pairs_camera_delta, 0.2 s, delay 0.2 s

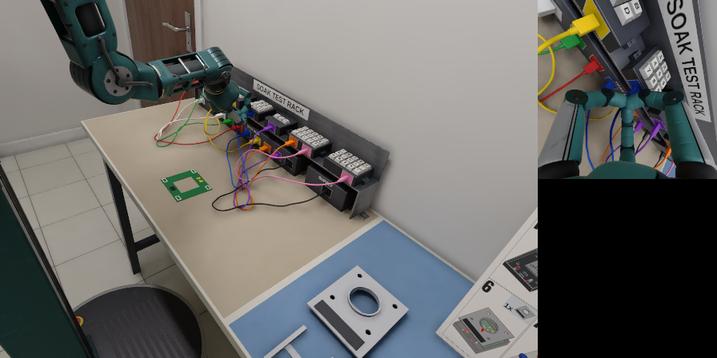R -75 -195 990, 48 34 81, 85 5 -53, 1, tips 0 -10 136, 5 3 135, -9 5 136. Base. Camera 554, 9 -79 -60

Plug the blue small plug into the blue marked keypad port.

position x=-2 y=+3 z=-2 rotation rx=+0.2 ry=+0.3 rz=-0.1 grip=-1 thumb thumb_x=+0 thumb_y=+9 thumb_z=-5 index index_x=-8 index_y=-5 index_z=-6 middle middle_x=+11 middle_y=-6 middle_z=-8 | base forward=+1 left=+0 turn_left=+0.0
